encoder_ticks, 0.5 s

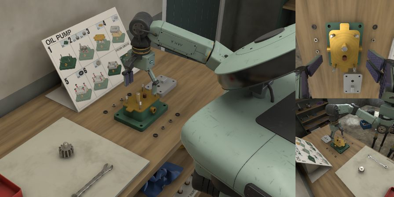R joints 67 109 -70 95 -68 107 -68, 685 -129 122, 0 0 -100, 98 22 0, 104. Torso joints 581. Base. Camera -154 598 848, 61 -55 -57, -67 -75 1
2810,3287,1257,3132,1270,3270,1278,104,581,0,0,2048

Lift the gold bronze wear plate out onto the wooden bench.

2823,3253,1231,3176,1243,3237,1290,104,581,0,0,2048
